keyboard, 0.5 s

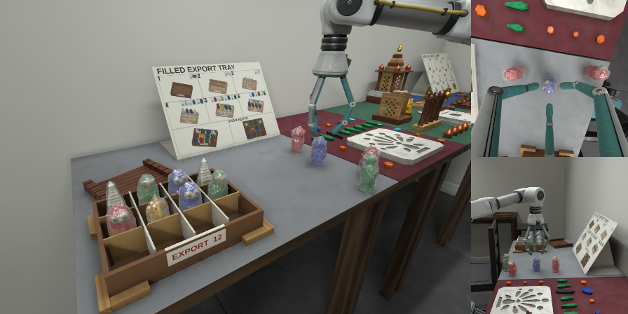R 240 213 651, 0 100 0, 21 0 -98, 52, tips 0 -32 199, 28 16 199, -28 16 200. Base. Camera 320, 0 41 91, 100 1 0

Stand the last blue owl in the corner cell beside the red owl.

> d1 f33 w1 q2
